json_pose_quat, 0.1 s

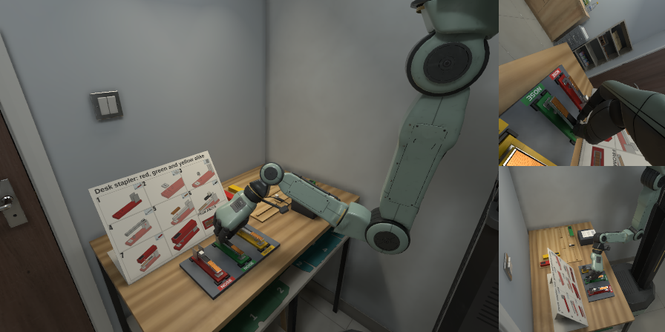R 495 239 841, 42 5 -91, 3 100 7, 0, tips 20 43 149, 21 70 150, 8 54 80, -13 50 71. Base. Camera -30 630 1383, 66 -63 -41, -70 -71 -2
{"arm": {"position": [0.495, 0.239, 0.841], "rotation": [0.214, 0.020, 0.976, 0.030], "gripper": 0.000, "thumb": [0.020, 0.043, 0.149], "index": [0.021, 0.070, 0.150], "middle": [0.008, 0.054, 0.080], "ring": [-0.013, 0.050, 0.071]}, "base": [0.000, 0.000, 0.000]}

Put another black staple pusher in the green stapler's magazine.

{"arm": {"position": [0.497, 0.238, 0.839], "rotation": [0.188, 0.020, 0.982, 0.026], "thumb": [0.021, 0.049, 0.147], "index": [0.022, 0.063, 0.149], "middle": [0.008, 0.053, 0.080]}}
